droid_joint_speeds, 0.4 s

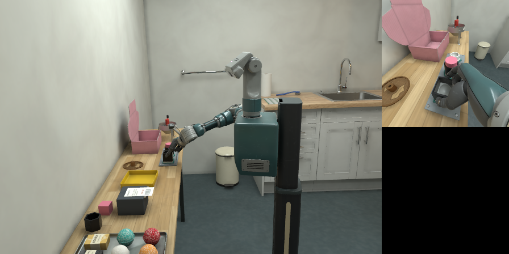R joints 64 79 -81 120 24 -76 147, 535 -386 880, 62 11 -78, 18 -98 1, 36, tips 16 12 124, 15 81 125, 6 45 63, -10 43 56, -22 42 51. Torso joints 629. Base. Camera 8 1229 1501, 22 -94 -27, -97 -22 -4

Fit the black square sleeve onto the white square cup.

[0.16, 0.16, 0.17, 0.15, 0.29, -0.01, -0.35, 0.49, -0.003, -0.022, 0.000, 0.000, 0.022, 0.000, 0.000, -0.003, 0.015, 0.000, -0.009, 0.014, 0.001, -0.008, 0.011, 0.000, 0.000, 0.000, 0.000]
